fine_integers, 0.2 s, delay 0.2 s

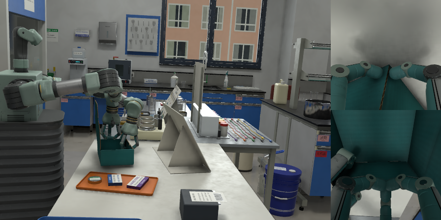R 440 23 923, -5 10 -99, -86 51 9, 0, tips 0 -7 131, 5 4 132, -6 3 132. L 520 20 863, -20 -4 -98, 98 -9 -20, 12, tips 0 15 130, 14 -7 131, -10 -4 127. Base. Camera 278 -1675 1389, 25 95 -17, 97 -25 5
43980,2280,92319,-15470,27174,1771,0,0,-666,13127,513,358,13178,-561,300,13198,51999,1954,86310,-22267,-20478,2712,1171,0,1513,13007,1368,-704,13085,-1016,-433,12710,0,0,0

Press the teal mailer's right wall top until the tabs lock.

43996,2240,91101,-15525,27231,1776,18,0,-63,12824,-536,-338,12522,588,-296,12542,51739,1788,86083,-22238,-20428,2771,0,100,532,12339,-424,282,11639,-309,-384,12332,-1,-6,-1
